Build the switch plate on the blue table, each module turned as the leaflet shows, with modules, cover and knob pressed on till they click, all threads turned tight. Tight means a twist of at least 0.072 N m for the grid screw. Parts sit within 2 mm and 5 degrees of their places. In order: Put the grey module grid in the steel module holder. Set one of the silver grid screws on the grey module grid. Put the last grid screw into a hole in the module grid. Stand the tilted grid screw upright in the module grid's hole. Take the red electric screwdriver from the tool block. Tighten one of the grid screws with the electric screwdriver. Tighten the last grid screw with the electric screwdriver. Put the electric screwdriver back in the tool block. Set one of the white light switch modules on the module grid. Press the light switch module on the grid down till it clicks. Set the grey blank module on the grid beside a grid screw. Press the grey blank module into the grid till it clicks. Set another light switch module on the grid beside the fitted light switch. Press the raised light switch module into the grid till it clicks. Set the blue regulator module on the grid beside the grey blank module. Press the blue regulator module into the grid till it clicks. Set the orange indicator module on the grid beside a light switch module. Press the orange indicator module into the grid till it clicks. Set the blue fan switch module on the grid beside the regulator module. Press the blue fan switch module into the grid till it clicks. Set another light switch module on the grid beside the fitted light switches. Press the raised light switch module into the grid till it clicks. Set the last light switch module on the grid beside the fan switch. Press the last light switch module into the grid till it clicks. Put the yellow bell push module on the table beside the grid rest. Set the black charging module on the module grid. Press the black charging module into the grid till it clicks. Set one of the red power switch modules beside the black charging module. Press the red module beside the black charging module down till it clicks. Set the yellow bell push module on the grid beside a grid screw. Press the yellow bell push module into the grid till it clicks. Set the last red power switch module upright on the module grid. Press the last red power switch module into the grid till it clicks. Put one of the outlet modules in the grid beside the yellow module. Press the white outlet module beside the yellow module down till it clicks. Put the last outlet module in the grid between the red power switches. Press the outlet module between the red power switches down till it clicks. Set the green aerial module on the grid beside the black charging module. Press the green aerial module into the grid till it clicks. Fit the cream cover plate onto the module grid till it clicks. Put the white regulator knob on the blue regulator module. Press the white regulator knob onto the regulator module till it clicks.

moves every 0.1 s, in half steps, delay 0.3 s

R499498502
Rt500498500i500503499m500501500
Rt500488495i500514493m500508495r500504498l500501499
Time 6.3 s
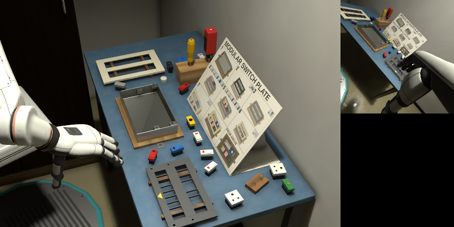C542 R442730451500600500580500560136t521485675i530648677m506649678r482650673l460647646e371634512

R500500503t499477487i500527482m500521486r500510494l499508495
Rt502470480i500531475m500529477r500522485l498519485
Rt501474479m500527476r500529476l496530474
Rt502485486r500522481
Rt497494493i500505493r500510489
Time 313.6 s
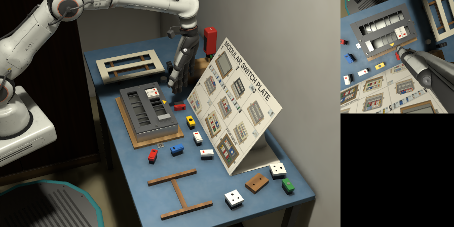C542 R528753570555564446454577544043t579647605i538704637m506718645r475706638l444675621e419657557

R492498511510514490500
R491498509508512489500
R490496510507512487500
R490498510507514487500
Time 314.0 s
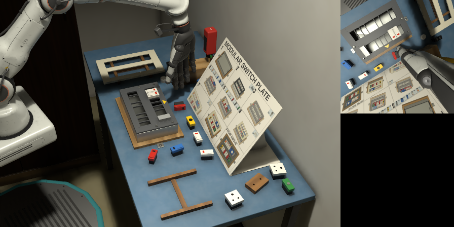C542 R526750572554561442468579552043t579647605i538704637m506718645r475706638l444675621e414653556

R492498511507514487500
R493498510505512486500
R493500510505512486500
R497502510508512486500
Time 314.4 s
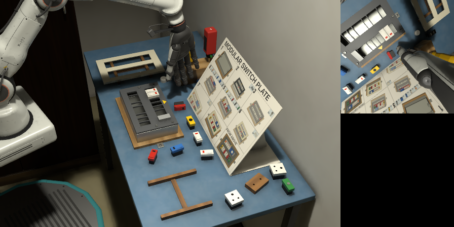C542 R524750574553558439482579559043t579647605i538704637m506718645r475706638l444675621e411651556

R503504510511512485500
R506506509513512485500
R506508509513512485500
R504506508509510487500
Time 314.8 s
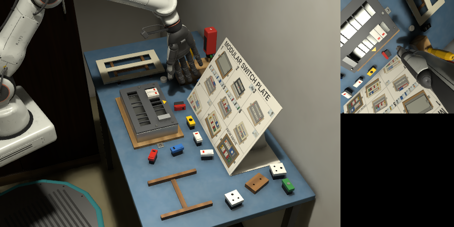C542 R524751576553555436497577564043t579647605i538704637m506718645r475706638l444675621e409649556

R504504505508508489500
R502502504
hold
R498498499
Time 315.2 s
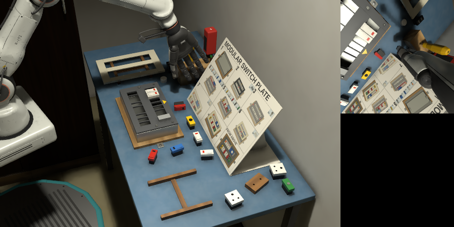C542 R525752578553555435511571569043t579647605i538704637m506718644r475706638l444675621e408648556

hold
R501498498501500498500
R512500504502504497500
R525504510505508494500
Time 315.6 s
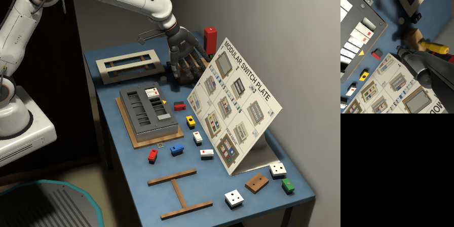C542 R526753579553555436513570570043t579647605i538704637m506718645r475706638l444675621e407648556

R539508518507512490500
R550510524508514489500
R554510524505510489500
R554512524503508490500
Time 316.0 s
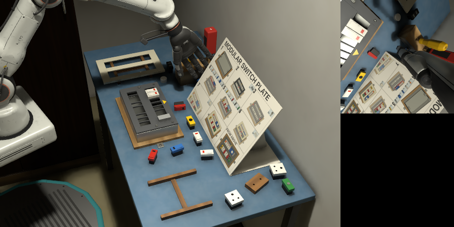C542 R531754581552555434520567572043t579647605i538704637m506718645r475706638l444675621e411651558

R541518518
R527522510501500496500
R512514504
R503504500501498498500
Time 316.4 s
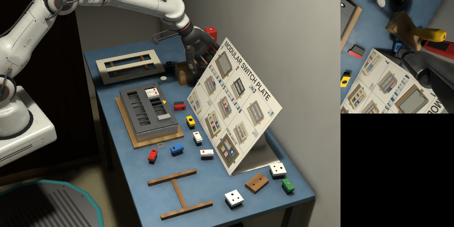C542 R542757586549554432529564571043t579647605i538704637m506718645r475706638l444675621e419661563

hold
hold
R497506500
R496512499502500501500
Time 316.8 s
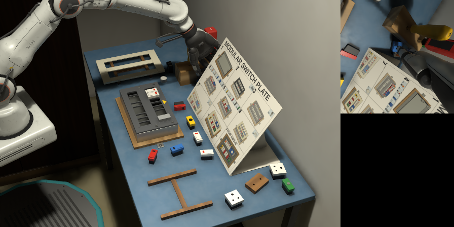C542 R544759586550554432530563572043t579647605i538704637m506718645r475706638l444675621e420662563

R489512495500498503500
R484506491500496503500
R481500489502496504500
R484498488502496504500
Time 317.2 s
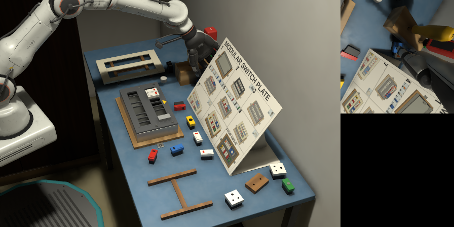C542 R543762586550554433529563572043t579647605i538704637m506718645r475706638l444675621e421662563

R485500489502496504500
R484500491501496506500
R483498490
R484498491500498503500
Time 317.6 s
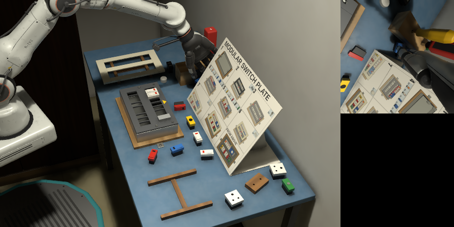C542 R540762584551556435525563574043t579647605i537704637m506718645r475706638l444675621e418659561

R490498493500498503500
hold
hold
hold
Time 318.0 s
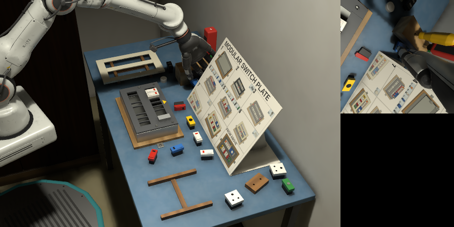C542 R537762583551558437521563575043t579647605i537704637m506718644r475706638l444675621e417657560

R488498496499502502500
R479498495498502503500
R475498494499500504500
R476498492499500504500
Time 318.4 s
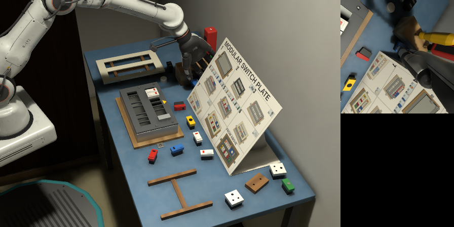C542 R536762582550558436521563574043t579647605i537704637m506718645r475706638l444675621e417657560

R477496491499502504500
R476498492499502504500
R476498492498500503500
R476496492498500503500
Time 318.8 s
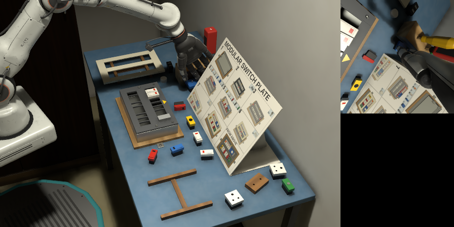C542 R531762581548559435519565574043t579647605i537704637m506718645r475706638l444675621e414654559

R476496492499500504500
R476498492499500504500
R477498491499500504500
R479498492498500503500
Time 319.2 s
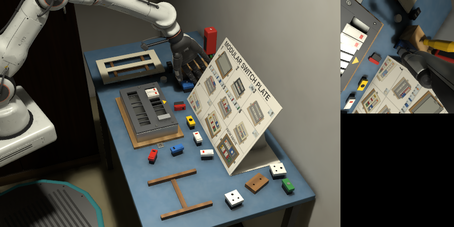C542 R526762580547560435517566573043t579647605i537704637m506718645r475706638l444675621e412652558

R486498495498502503500
hold
hold
R492498494499504504500
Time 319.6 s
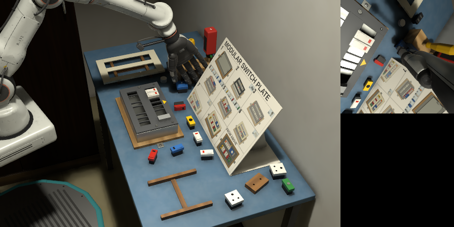C542 R522762578546560434516567572043t579647605i537704637m506718645r475706638l444675621e410650557

R484498488501510508500
R481498486502512511500
R481496489499512512500
R481496491496510512500
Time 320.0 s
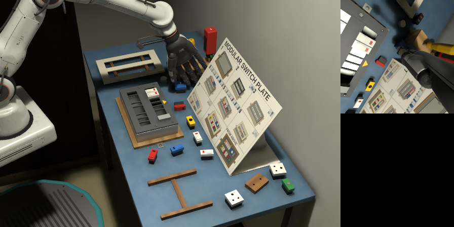C542 R520762577541562433516568572043t579647605i537704637m506718645r475706638l444675621e410650557

R481498496495508514500
R481496499495508514500
R483496500495508514500
R483496500496506512500
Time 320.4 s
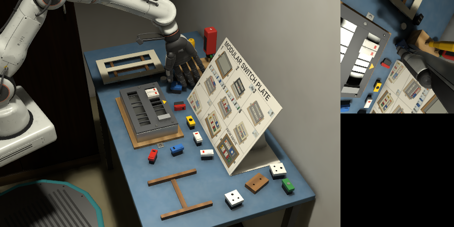C542 R516762575530564429515570570043t579647605i537704637m506718645r475706638l444675621e412652558

R482496501498506513500
R482496504497506515500
R485496504496506512500
R489498502497504508500
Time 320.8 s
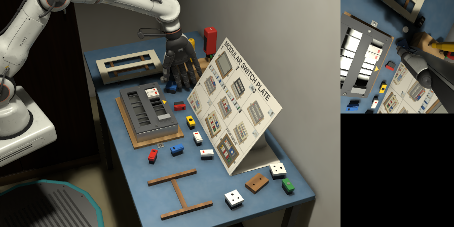C542 R511761575520564426510573567043t579647605i537704637m506718645r475706638l444675621e414654559

R496496499
R504488495501500496500
R507482490503500492500
hold
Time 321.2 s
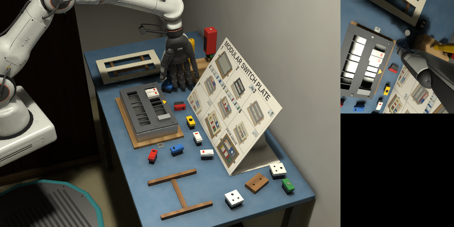C542 R509761576515564425507575565043t579647605i538704637m506718645r475706638l444675621e416656560

R500496497
hold
hold
R506492499499498494500
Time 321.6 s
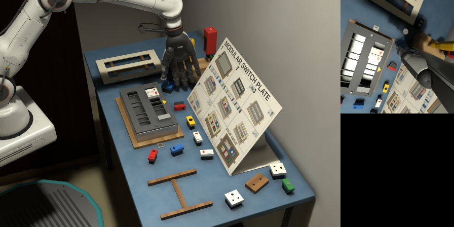C542 R510759575517565426510574566043t579647605i538704637m506718645r475706638l444675621e414654559

R512486497499494487500
R518478499500492480500
R524476500500490476500
R534482507498488476500
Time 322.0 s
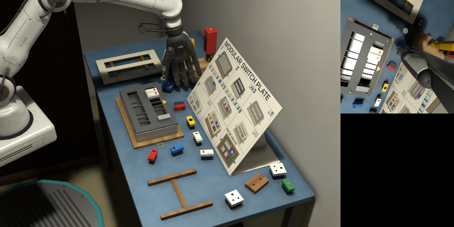C542 R512757575521563425512574566043t579647605i538704637m506718645r475706638l444675621e413653559

R545488513496490475500
R554492517496490475500
R558494520494490474500
R560496519493490475500
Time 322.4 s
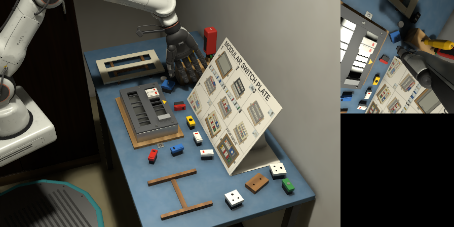C542 R521753576537557426521572566043t579647605i538704637m506718645r475706638l444675621e410651559

R564498521496490475500
R565504520497492473500
R566508521499494474500
R551516518500494483500
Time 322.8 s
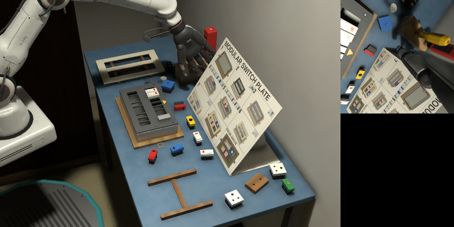C542 R535752581550546427530570565043t579647605i538704637m506718645r475706638l444675621e414655562

R536520511500496490500
R518514503
hold
hold
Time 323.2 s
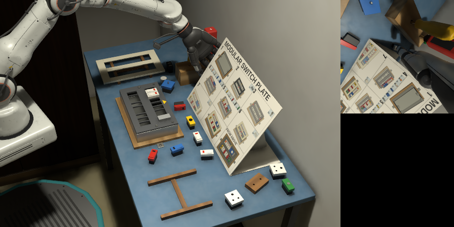C542 R547755585557539427538566565043t579647605i538704637m506718645r475706638l444675621e419662565

hold
R497504498498500499500
R497508498497502498500
R494510498497504498500
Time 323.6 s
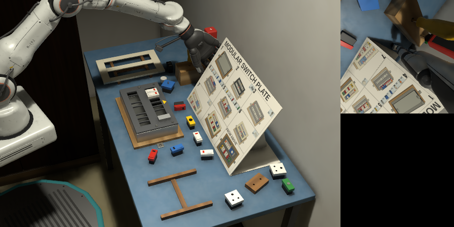C542 R548756585558538428538566565043t579647605i538704637m506718645r475706638l444675621e420662565

R493508500497504498500
R487504498497502500500
R480498493496502505500
R479494492498502506500
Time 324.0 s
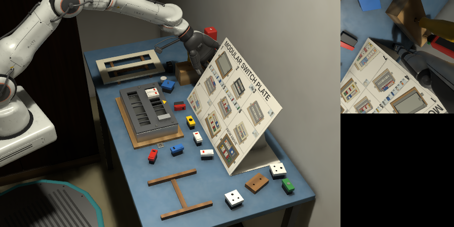C542 R547758585557536426540567563043t579647605i538704637m506718645r475706638l444675621e420664567

R480496493498502506500
R480496493497502508500
R480494493498502506500
R480494493498502506500
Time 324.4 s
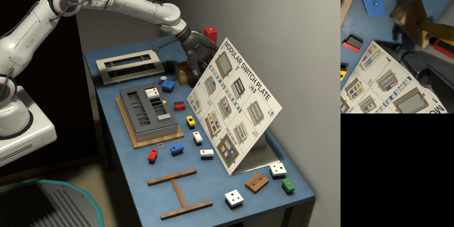C542 R543758583555536424538570561043t579647605i538704637m506718645r475706638l444675621e419662566

R483496493498502506500
R489498495
hold
hold
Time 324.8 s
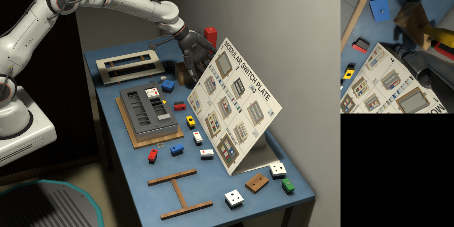C542 R539757582552538423535572559043t579647605i538704637m506718645r475706638l444675621e417660566

hold
R497494498496508505500
R494492495496516509500
R491492499496518509500
R491492496495516506500
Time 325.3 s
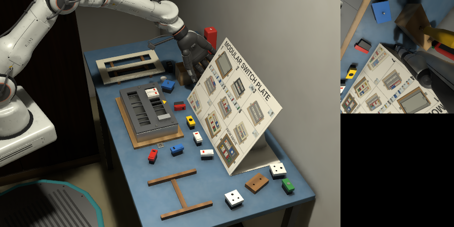C542 R538757582551538423535573559043t579647605i538704637m506718644r475706638l444675621e418661566

R486496492499506502500
R481500486502494497500
R476500482502490494500
R474502481502490494500
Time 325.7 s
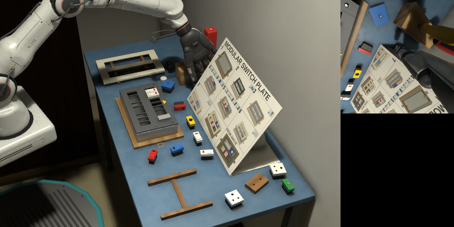C542 R536756581540538416537577552042t579647605i538704637m506718645r475706638l444675621e420664568

R476504482504490495500
R476502485504490495500
R478496496496496499500
R481490506488500503500
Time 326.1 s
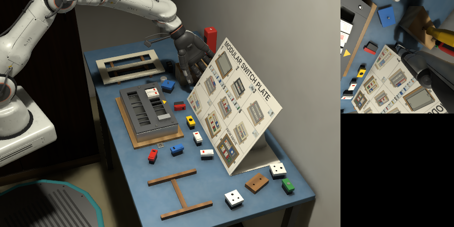C542 R532757577547537420536574556043t579647605i538704637m506718645r475706638l444675621e414656564

R483488513485504504500
R485488511485504504500
R490492507490502503500
hold
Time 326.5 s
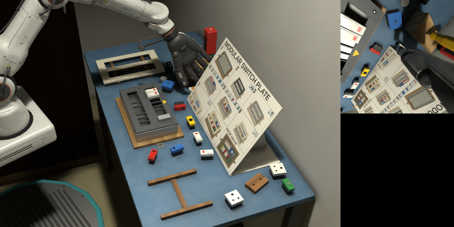C542 R528755577550534420535577554043t579647605i538704637m506718645r475706638l444675621e412655565

hold
hold
R495498494503498502500
R488498489505496506500
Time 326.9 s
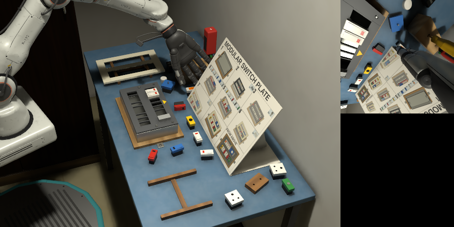C542 R526754578548530417534580549043t579647605i538704637m506718645r475706638l444675621e412656567

R485500484509496509500
R485502484509496509500
R484500488
R477500494
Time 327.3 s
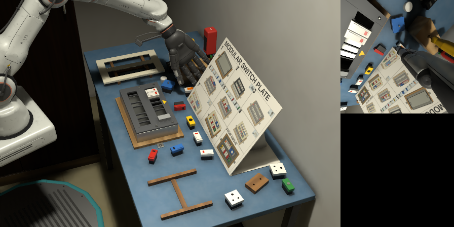C542 R524755577549535420530580553043t579647605i538704637m506718645r475706638l444675621e410653564

R475500497
R475500497
R484500498
R496496499
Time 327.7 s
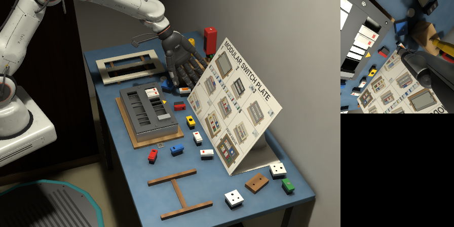C542 R520755575549537421528579554042t579647605i538704637m506718645r475706638l444675621e407650562

R503490500
R506478502
R499456509
R489440512
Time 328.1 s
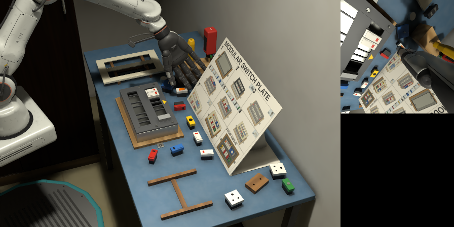C542 R518754575549537421528579554043t579647605i538704637m506718645r475706638l444675621e406650562

R488456506
R496484499
hold
hold
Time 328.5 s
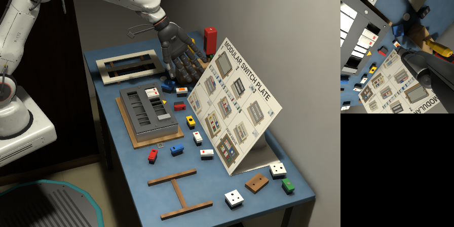C542 R517745578549537421528579555043t579647605i538704637m506718645r475706638l444675621e403647561

R498490499
R498482499
R498484499502500501500
hold
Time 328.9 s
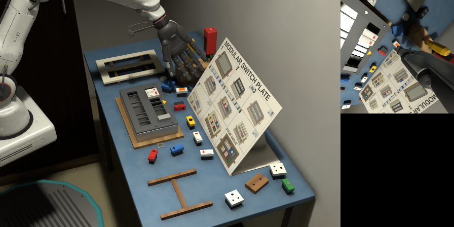C542 R518744577549537421528579554043t579647605i538704637m506718645r475706638l444675621e403647561

hold
hold
R498498499t504498502i499498503m500498502
Rt526474516i494486515m499469524r500488512l500498502
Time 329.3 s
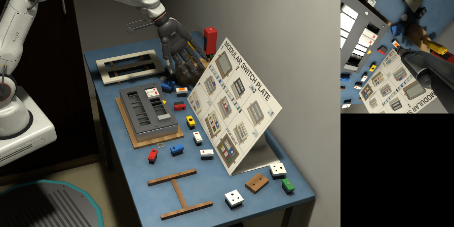C542 R518742577548538421527579555043t579647605i538704637m506718645r475706638l444675621e402646560

Rt530434543i489467529m499402531r503433533l503469522
Rt500394562i487454532m501358487r508372508l516411520
Rt439374557i490466521m503381444r510372451l524388478
Rt422401531i496475511m500443433r508422428l519419445
Rt436442506i496489504m501488464l514470446
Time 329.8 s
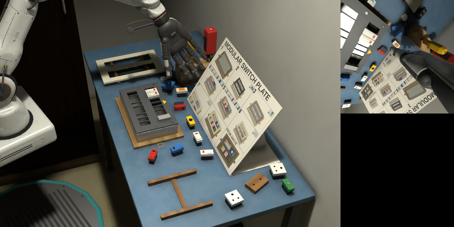C542 R517742578549538421527579555039t608607632i529682659m505652678r477664666l446656636e402646560

Rt471475496m501497490l507498476
Rt487491497m501499496r500500492l502499492
Rl501500497
Rr500500497
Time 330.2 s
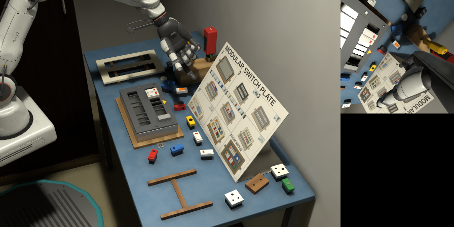C542 R518742577549538421527579555095t530490677i522649676m508562608r486557600l469555590e402646560

Rr500500499
hold
hold
hold
R498488499t500507502i500490502
